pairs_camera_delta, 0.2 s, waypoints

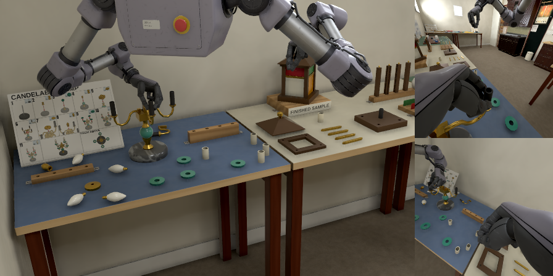R 298 -252 1682, -26 93 27, -49 -37 79, 0, tips 15 41 124, 21 51 125, 5 49 125, -12 41 60, -27 39 55. L -208 -119 1765, 15 95 -26, -99 14 -7, 11, tips 15 -32 124, 22 -59 126, 5 -57 126, -12 -43 55, -28 -40 51. Base. Camera 831, -5 -92 -40

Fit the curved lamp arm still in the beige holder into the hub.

R: thumb thumb_x=+1 thumb_y=+4 thumb_z=-1 index index_x=+0 index_y=-2 index_z=-1 middle middle_x=+0 middle_y=+0 middle_z=-1 ring ring_x=+0 ring_y=+0 ring_z=+0 little little_x=+0 little_y=+0 little_z=+0 | L: position x=+0 y=+5 z=+2 rotation rx=-0.5 ry=+0.5 rz=+0.2 grip=-11 thumb thumb_x=+5 thumb_y=-32 thumb_z=-14 index index_x=-2 index_y=+22 index_z=-10 middle middle_x=+0 middle_y=+12 middle_z=-6 ring ring_x=+0 ring_y=+1 ring_z=+0 little little_x=+0 little_y=+0 little_z=+0 | base forward=+0 left=+0 turn_left=+0.0
